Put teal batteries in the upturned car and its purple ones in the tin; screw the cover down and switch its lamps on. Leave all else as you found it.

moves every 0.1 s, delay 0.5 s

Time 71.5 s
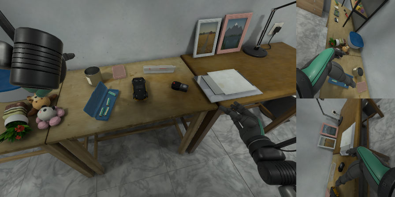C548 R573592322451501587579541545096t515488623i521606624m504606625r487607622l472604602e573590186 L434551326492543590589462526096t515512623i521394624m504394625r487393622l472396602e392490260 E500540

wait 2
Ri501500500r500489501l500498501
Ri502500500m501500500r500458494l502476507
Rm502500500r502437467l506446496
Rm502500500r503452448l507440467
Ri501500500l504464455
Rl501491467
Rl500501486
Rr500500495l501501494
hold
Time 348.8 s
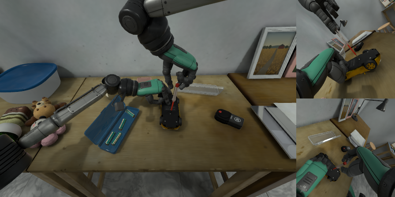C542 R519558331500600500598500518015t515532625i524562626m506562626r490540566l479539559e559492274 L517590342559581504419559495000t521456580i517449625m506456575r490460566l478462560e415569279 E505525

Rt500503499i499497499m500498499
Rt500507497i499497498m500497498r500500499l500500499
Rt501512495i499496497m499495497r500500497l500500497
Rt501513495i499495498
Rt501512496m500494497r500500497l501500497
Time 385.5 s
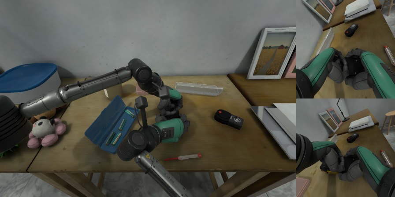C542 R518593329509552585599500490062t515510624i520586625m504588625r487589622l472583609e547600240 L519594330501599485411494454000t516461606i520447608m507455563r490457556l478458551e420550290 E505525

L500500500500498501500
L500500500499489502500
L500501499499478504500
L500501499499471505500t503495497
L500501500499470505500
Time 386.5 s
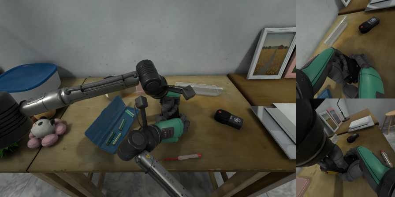C542 R518593329509552585599500490062t515510624i520586625m504588625r487589622l472583609e547600240 L519593330502599485443488419000t517460607i520447608m507455562r490457556l478458551e421548291 E505525

L500500500499482504500i500503499m500500502
L500500500500492502500
Lt501495498m500499500
Li501503498m500500499r500499499
Ll500500499
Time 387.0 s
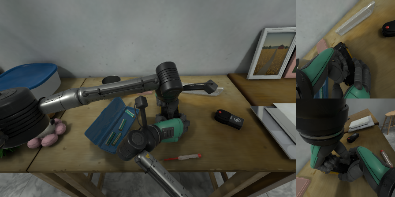C542 R518593329509553585599500490062t515509624i521585625m504587625r488589622l472583609e547600240 L519593329502599485492485401000t518460606i519449607m507455562r490457556l478458551e430547293 E505525

L500499500500500500500
hold
Rt501523498i499487499m500492500
L500499500
L500498500
hold
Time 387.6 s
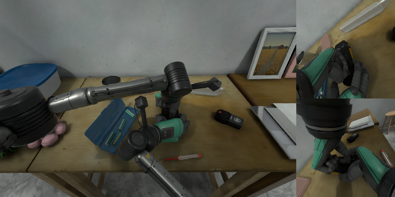C542 R518593329509553585599500490062t515509624i521585625m504587625r488589622l472583609e547600240 L519593330501599485504485401000t518460606i520449607m507455563r490457556l478458551e435547294 E505525

L500498500
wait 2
L500499500
hold
L500498500
hold
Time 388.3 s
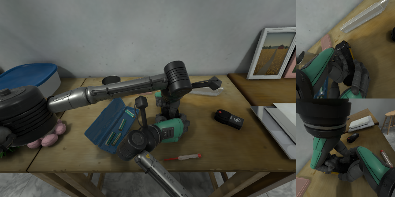C542 R518593329509553585599500490062t515509624i521585625m504587626r488589622l472583609e547600240 L518593330501599485504485401000t518459606i520449607m507455563r490457556l478458551e435547294 E505525

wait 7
L500501499
L500502499
L500502500
L500502500
hold
hold
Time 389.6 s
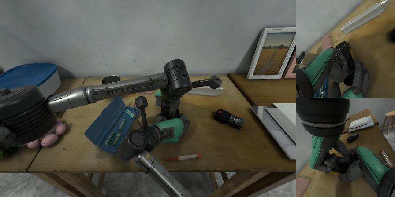C542 R518593329509553585599500490062t515509624i521585625m504587626r488589622l472583609e547600240 L518592330501599485504485401000t518459606i520449607m507455563r490457556l478458551e435546294 E505525

Rt502523498
hold
hold
Lt500496498m500500501r500501501l501500501
Lt500499499i500499499m500501505r499500503l501500503
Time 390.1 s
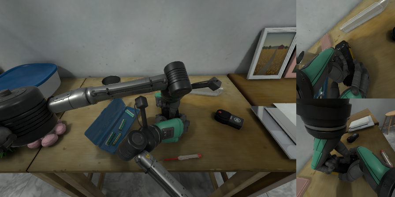C542 R518593329509553585599500490062t515509624i521585625m504587626r488589622l472583609e547600240 L518593330501599485504485401000t518459606i520449607m507455563r490457556l478458551e435547294 E505525

Lt500503500i499496500m500499507r500503506l501502506
Lt500504501i499495501m500501509r500502505l501502507
L500500500r500501503
Li499495502m500500502r500500502l500501503
Lt500501500m500500501r500500502
Li498495502r500500502l500500501
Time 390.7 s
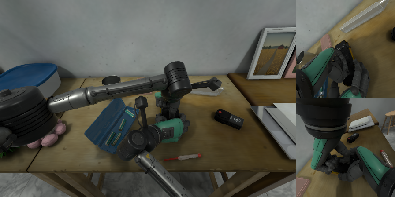C542 R518593329509553585599500490062t516509624i521585625m504587626r488589622l472583609e547600240 L518593330501599485504485401000t518459606i520448607m507456565r490457557l478458552e435547294 E505525

Li498494503r500500502
hold
Li498493503
hold
L499499501i498493503
L499493501i498493503
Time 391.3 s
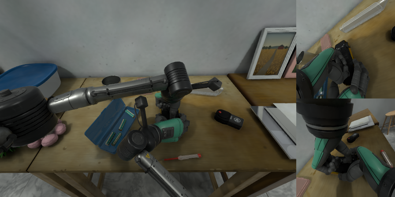C542 R518593330509553585599500490062t516509624i521585625m504587626r488589622l472583609e547600240 L519593329501599485504485401000t517463607i519445607m507457574r490459565l478461560e435547294 E505525

L499486501501501500500i498493503
L499481501504509499500i499497501
L498481500507518498500i500503499
Rt499523497 L496483501509525498500i501505498
L496485501510528498500
L495487502510529497500e468495492
L494489502510530496500e467496490
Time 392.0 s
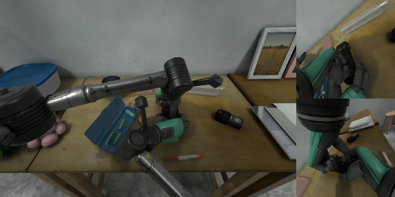C542 R518593329509553585599500490062t516509624i521585625m504587626r488589622l472583609e547600240 L518589329501599486503486401001t517463606i518438610m507457574r490459565l479461560e434546294 E505525

L491491503508531496500
L490494503506532495500
L488497504505533495500
L486500505503533494500
L485501505502533494500
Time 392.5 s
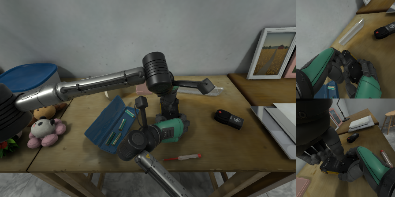C542 R518593329509553585599500490062t515509624i521585625m504587626r488589622l472583609e547600240 L517582331502600501458502409000t518464607i518443608m507457574r490459565l479461560e423544292 E505525

L485501506502534494500
L486502506502534494500
L486502506502534494500
L487502505502534494500
L487501505502532495500
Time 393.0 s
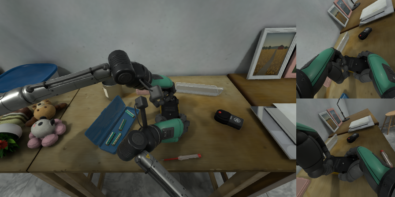C542 R518593329509553585599500490062t515509624i521585625m504587626r488589622l472583609e547600240 L512580333513599506417514446000t518464607i519443608m507457574r490459565l479461560e408544286 E505525

L492501502502521497500e512503506
L497500500501509499500
hold
hold
hold
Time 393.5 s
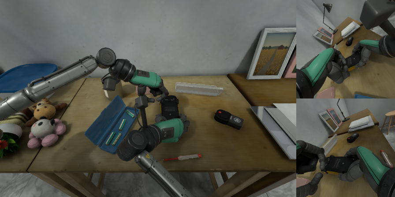C542 R518593329509553585599500490062t515509624i521585625m504587626r488589622l472583609e547600240 L505581335524597498403524502000t518464607i519443608m507457574r490459565l479461560e407550284 E505525

Lt503498501i500497502m499500501
Lt523488502i498481510m499500514r500501507l500500501
Rt501523498i500487499m499492499 Lt540472495i499446508m497471546r499493532l500500514
Lt541458482i502428492m497418544r494453553l493478540
Lt521452470i509441479m499400512r494408532l481435535
L500500500t499460471i509471481m501428484r494411499l480425510
Lt488475481i506489490r497450481l488446487
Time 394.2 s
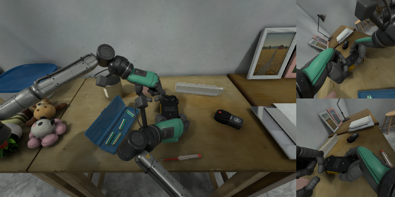C542 R518593329509553585599500490062t515509624i521585625m504587626r488589622l472583609e547600240 L504581336526597496404526515000t518463607i519442608m506457574r490459565l479461560e410551286 E505525

Lt495490492i503497498m501495495l498483491
Lt497501503i502507507m500524514r500507505l500497498
Lt494511513i502515514m500579512r503554517l503522512
Lt484518518i502526519m501601471r506594490l513563505
Lt475517514m501572444r506583450l518575472
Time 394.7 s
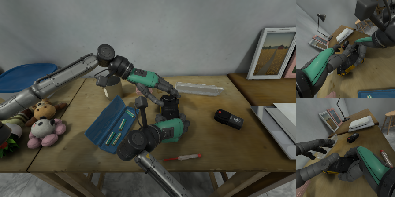C542 R518593329509553585599500490062t515509624i521585625m504587626r488589622l472583609e547600240 L504581336525597496404526515032t566407581i524361601m504359613r484375614l461402602e410551286 E505525

Lt477510507i501511507m501525452r504541444l511549452
Lt485505501i500504502r501507469l507514464
Lt494506496i500506502m500500493l503500488
Lt501507498m500499495r500499494l501499495
L500503501500502500500t500503499
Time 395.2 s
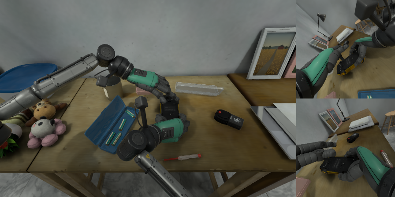C542 R518593329509553585599500490062t515509624i521585625m504587626r488589622l472583609e547600240 L504581336525597496404526514000t556411588i529373612m505436616r487423619l466414604e410551286 E505525

L500510503500505501500t500503500r500499497
L500516504500507502500t500502500
L500519504500508502500
L500519504501508501500
L500518504501508501500
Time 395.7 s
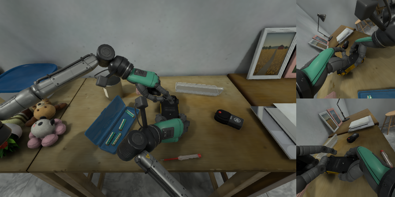C542 R518593329509553585599500490062t515509624i521585625m504587626r488589622l472583609e547600240 L504581336525597496404526514000t533419594i529389621m505460566r490463562l478463557e410551286 E505525

L500514503501507502500
hold
hold
hold
hold
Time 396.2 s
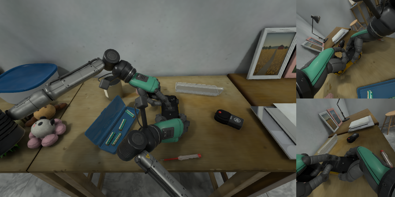C542 R518593329509553585599500490062t515509624i521585625m504587626r488589622l472583609e547600240 L503589337523597494406524525000t533422594i529390621m505460564r490462559l478463555e416553288 E505525

L502500499
L504500499
L504501499
L502501499
L500501499
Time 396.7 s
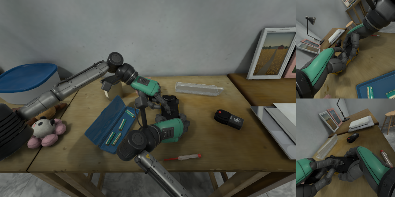C542 R518593329509553585599500490062t515509624i521585625m504587626r488589622l472583609e547600240 L503592338521598493408522531000t533422594i529390621m505460564r490462559l478463555e419554289 E505525

hold
hold
hold
L500500500
L500501500
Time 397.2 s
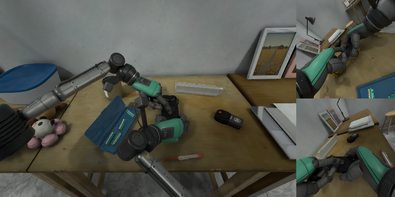C542 R518593329509553585599500490062t515509624i521585625m504587626r488589622l472583609e547600240 L505593338521598493408522531000t533422594i529390621m505460564r490462559l478463555e420554289 E505525

hold
hold
hold
Rm501491498 L500500500
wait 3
L500500500
L500501500
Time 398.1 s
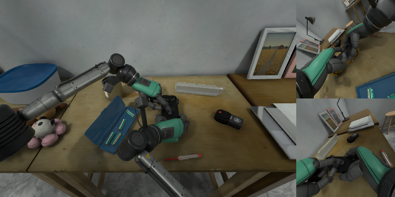C542 R518593329509553585599500490062t515509624i521585625m504587626r488589622l472583609e547600240 L504593338521598493408522531000t533422594i529390621m505460564r490462559l478463555e420555289 E505525

hold
hold
Li499501501
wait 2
L499501500
L498501501
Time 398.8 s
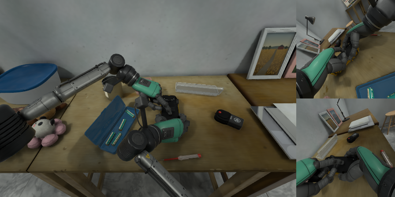C542 R518593329509553585599500490062t515509624i521585625m505587625r488589622l472583609e547600240 L504594338521597493408522531000t533422594i529390621m505460564r490462559l478463555e420555289 E505525

L498501500
L500501498
L502501497
L503500497
L504500498
L504501500
L503501501i501502500
L502500502
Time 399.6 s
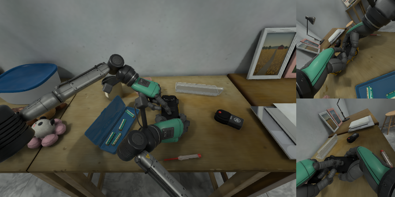C542 R518593329509553585599500490062t515509624i521585625m505587625r488589622l472583609e547600240 L504594338521597493408522531000t533422594i528390621m505460564r490462559l478463555e419555288 E505525

L501500503
L500500504i500502501
L499500504i499503501
Rt502523497i499487499m499492499 L498500502500500500500
L497500500
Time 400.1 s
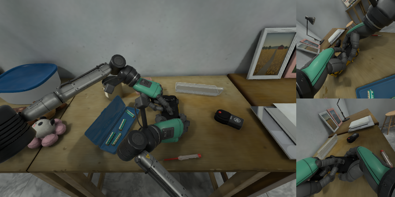C542 R518593329509553585599500490062t515509624i521585625m505587625r488589622l472583609e547600240 L505594337521597493408523531000t533422594i529389621m505460564r490462559l478463555e420555289 E505525

L496500499i500502501
L497500498e495497500
L498500498
L498498498i501501501
L499496499
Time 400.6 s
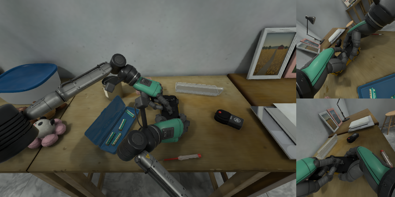C542 R518593329509553585599500490062t515509624i521585625m505587625r488589622l472583609e547600240 L505594339521597493408523531000t533422594i529391621m505460564r490462559l478463555e421555289 E505525

L501493501i501500500
L503491502i500498499
L503493501
hold
L500499500
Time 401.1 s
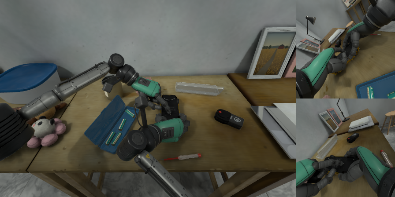C542 R518593329509553585599500490062t516509624i520585625m504587625r488589622l472583609e547600240 L504594338521597493408523531000t533422594i528392622m505460564r490462559l478463555e419554289 E505525

hold
Rt500523498
L499501499
L497505498
L496507498
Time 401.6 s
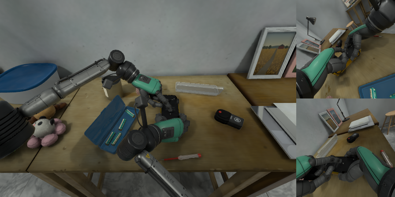C542 R518593329509553585599500490062t516510624i520585625m504587625r488589622l472583609e547600240 L505591339521597493408522531000t533422594i529390621m505460564r490462559l478463555e420553289 E505525

L497507499
L499505500
L500503500
L501501499
L501501497
L501501496
L502501496
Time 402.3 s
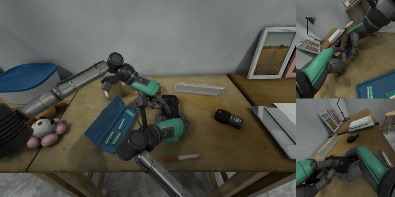C542 R518593329509553585599500490062t516509624i520585625m504587625r488589622l472583609e547600240 L503593338521597493408522531000t533422594i529390621m505460564r490462559l478463555e419554288 E505525

L503500496
L504501496
L504501497
L504501499i500497499
L504500501
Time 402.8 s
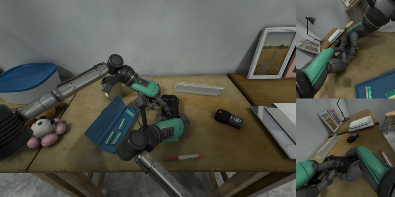C542 R518593329509553585599500490062t515509624i520585625m504587625r487589622l472583609e547600240 L503594338522597493408523531000t533422594i528391621m505460564r490462559l478463555e419555288 E505525

L504500502
L503500502
Rt499523497 L502500503i499501501
L501500503i499502501
L501499504
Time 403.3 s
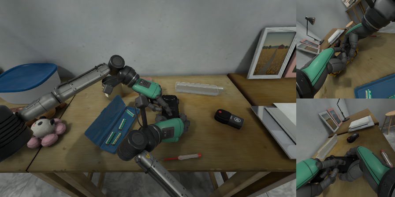C542 R518593329509552585599500490062t515510624i520586625m504587625r487589622l472583609e547600240 L505594336522597493408523531000t533422594i530390621m505460564r490462559l478463555e419555288 E505525

L500499504i500501500
L499500504i500502500
L498500503
L497500502i500502501
Rt501522498i500487499 L497499501
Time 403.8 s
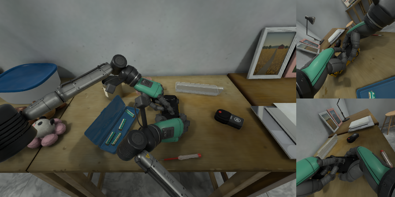C542 R518593329509553585599500490062t515510624i520585625m504587625r487589622l472583609e547600240 L506594337521597493408523531000t533422594i529388621m505460564r490462559l478463555e421555289 E505525

Li500503501
L499500500
hold
Li499502501
hold
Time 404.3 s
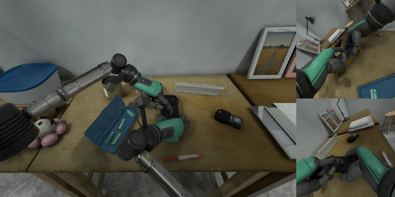C542 R518593329509553585599500490062t514510624i520585625m504587625r487589622l472583609e547600240 L506594339521597493408523531000t533422594i529389621m505460564r490462559l478463555e422554289 E505525

L500498498
L500496495
L501498496i500503501
L501502498
L501504501
L500503501i501500500
L500502502
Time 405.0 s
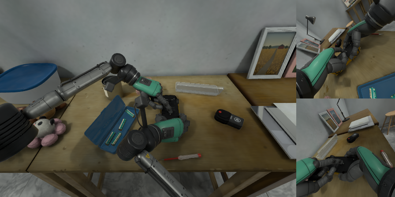C542 R518593329509553585599500490062t515509624i520585625m504587625r488589622l472583609e547600240 L505594339521597493408523531000t533422594i528391622m505460564r490462559l478463555e421554289 E505525

L499502502i501500500
L498501501
hold
L497501499i500502501
L497501498
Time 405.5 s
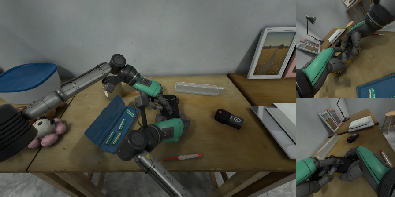C542 R518593329509553585599500490062t515509624i520585625m504587625r488589622l472583609e547600240 L505594338522597493408523531000t533422594i528391622m505460564r490462559l478463555e421555289 E505525

hold
L499500497i500503501
L499500497
L500501496i501503501
Rt502523498
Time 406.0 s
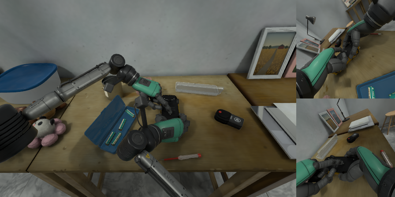C542 R518593329509553585599500490062t515509624i520585625m504587625r488589622l472583609e547600240 L504594339522597493408523531000t533422594i529389621m505460564r490462559l478463555e421555289 E505525

L501501497
L502501497i503502501
L503501497
L504502497e501497501
L505502498i503500500
